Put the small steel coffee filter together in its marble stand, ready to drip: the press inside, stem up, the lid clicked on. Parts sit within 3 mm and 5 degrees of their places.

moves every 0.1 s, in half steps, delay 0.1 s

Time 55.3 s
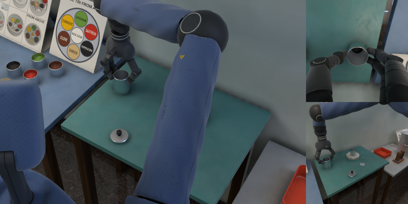C546 R472770546499600500415499552051t500463677i515537678m485536678e528654453

hold
R499494498t500511498i500491499m500492499
R501482497
R507468492
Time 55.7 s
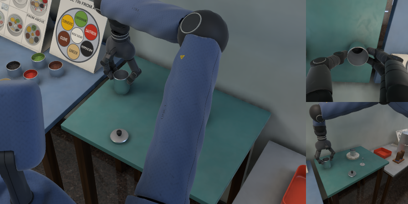C546 R472769546499600500415499552049t500464677i515536678m485536678e528654453

R527458483
R547456474
R565456465
R576456460e561466456
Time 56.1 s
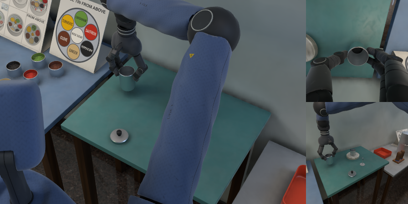C546 R480761542499600501415499552049t500464677i515536679m485536678e534649449

R583458455
R583460455
R585464456
R587468455e561476450
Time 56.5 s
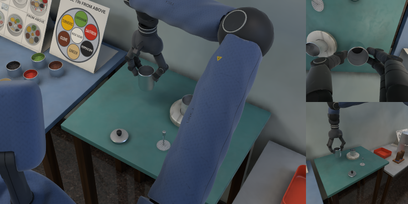C546 R498753532499600501415499552049t500464677i515536679m485536678e549641438

R585470454e555476448
R583470455e555482448
R585472454e555486448
R584476457e553486447
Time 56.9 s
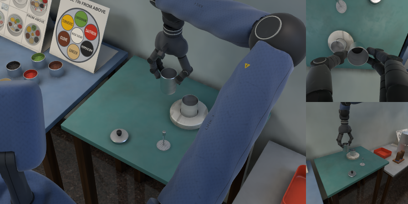C546 R517747522499600501415498552049t500464677i515536679m485536678e563636425

R578482459e546492452
R563492464e538498463
R535508480
R512524492
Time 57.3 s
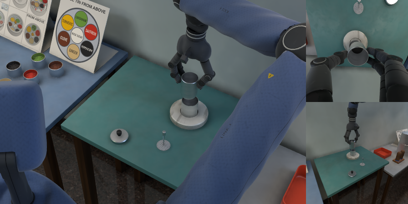C546 R533744514499600501415499552049t500464677i515536679m485536678e574633413

R500522500
R498508501
hold
R497496497
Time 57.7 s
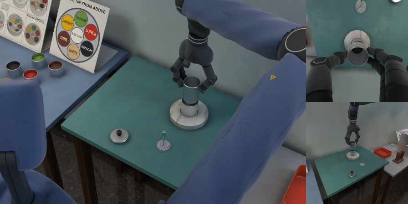C546 R534748514499600500415499552049t500464677i515536679m485536678e575635414

hold
hold
hold
hold
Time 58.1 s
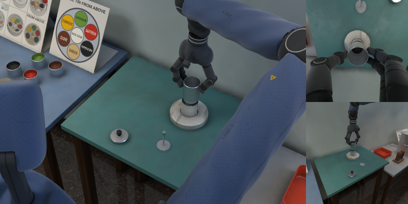C546 R534748514499600500415499552049t500464677i515536679m485536678e575635413

R496496500
hold
R496498500
hold
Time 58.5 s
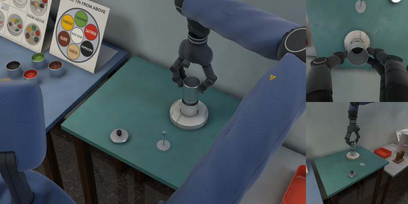C546 R533748514499600500415499552049t500464677i515536679m485536678e575635414

hold
R497496499
R497498499
R497502497
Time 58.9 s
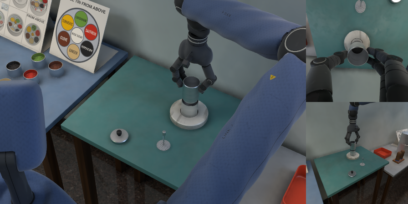C546 R533748514499600500415499552049t500464677i515536679m485536678e575635414

R497506497
R497508499
R498510501
R497510499
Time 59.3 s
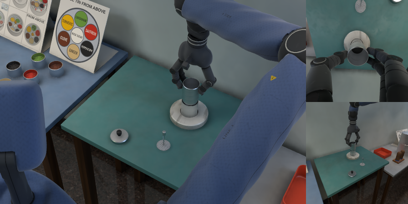C546 R533750514499600500415499552049t500464677i515536679m485536678e576636414

R497508499
R497508499
R497508499
R497506499
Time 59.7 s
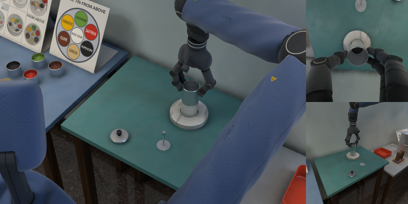C546 R533753514499600500415499552049t500464677i515536679m485536678e576638415

hold
hold
R497496499t500505499i500495499m500495499
R497494499t500501500i500499500m500499500
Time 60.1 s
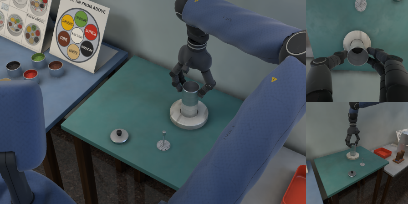C546 R533753514499600500415499552049t500464677i515536679m485536678e577639415

R497492499t500499500i500501500m500501500
R497488499t500498500i500503500m500503500
R497476499t500497500i500504500m500504500
R497464499t500493500i500507500m500507500e489482494
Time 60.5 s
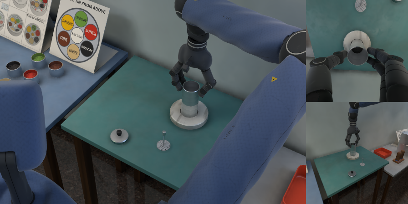C546 R533752514499600500415499552054t500462677i515538679m485538678e576638415

R497458499i500505500m500505500
R497460499
R498474501
R496488502
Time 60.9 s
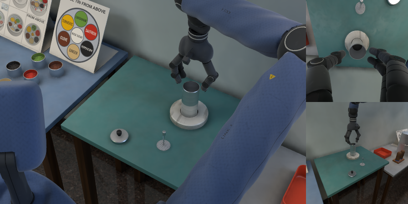C546 R533744514499600500415499552065t500455677i515544679m485543678e574634412

hold
hold
R497498497
hold
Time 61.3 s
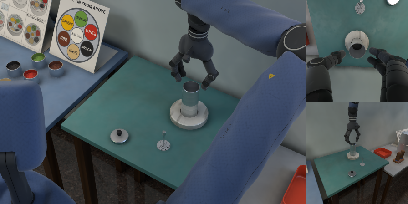C546 R533743514499600500415499552066t500455677i515544679m485543678e574633413

hold
hold
R489494485t500509500i500491500m500491500
R477492469503500501500t500512500i500487500m500488500
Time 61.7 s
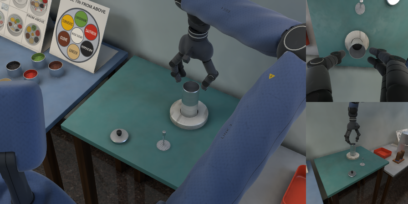C546 R533743513499600500415499552065t500455677i515543679m485543678e574633412

R464500451503500503500t500513500i500487500m500488500
R456512439t500512499i500488499m500488499e530506475
R448524431502500504500t500504499i500496499m500497499e529510478
R446530430t500503500i500496500m500497500e532516479
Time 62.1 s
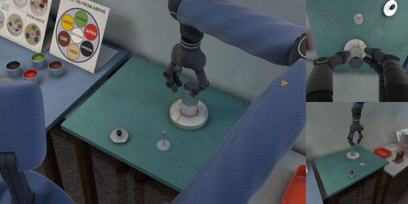C546 R525745502498600502415497552034t500471677i515528678m485528678e579633407

R447536428500500504500t500502500i500498500m500499500e532524483
R449538429500500504500t500506498i500495499m500496499e530524488
R455538437500500504500t500501500i500499500m500499500e527524492
R461536450t500504499i500497499m500497499
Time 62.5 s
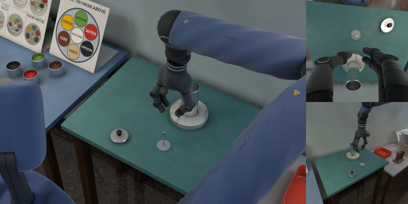C546 R514753487496600503415495552027t500475676i515524678m485526677e585636403

R474534468t500499501i500500501m500499501
R486530484501498502500t500501500i500498500m500499500
R492518493t500498501i500501501m500500501
R497506497i500501500
